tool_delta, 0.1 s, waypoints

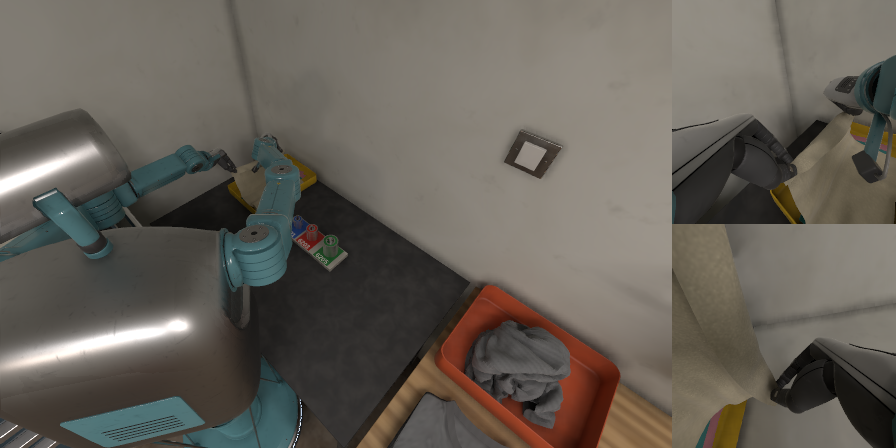R -225 780 1066, 42 76 50, -48 -28 83, 0, tips 15 39 124, 17 53 125, 6 44 67. L -375 761 915, 47 86 21, 34 5 -94, 0, tips 15 -40 123, 16 -54 124, 7 -45 63. Base. Camera 903, 1 76 65, 100 -1 0

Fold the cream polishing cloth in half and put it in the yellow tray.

R499500500500500499500t501502500i500498499m500500499 L500498501500500500500t501492497i501505498m500500500 B500500499
